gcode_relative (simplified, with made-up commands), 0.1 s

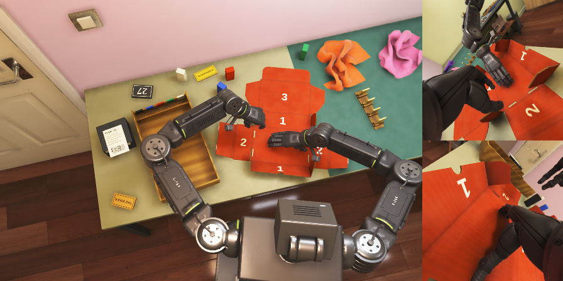R 458 -31 -3, 1 2 -100, 6 100 2, 81, tips 13 -32 88, 17 110 89, 3 111 90, -10 111 88, -26 105 71. L 492 107 120, -1 0 -100, 2 100 0, 19, tips 13 -18 105, 13 -61 106, 6 -37 62, -8 -34 55, -18 -33 50. Base. Camera 0 159 1448, 30 7 -95, 10 -99 -5

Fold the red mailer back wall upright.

T2 G91 G1 X18.8 Y0.1 Z-10.0 A0.0 B0.0 C0.0 S18.9
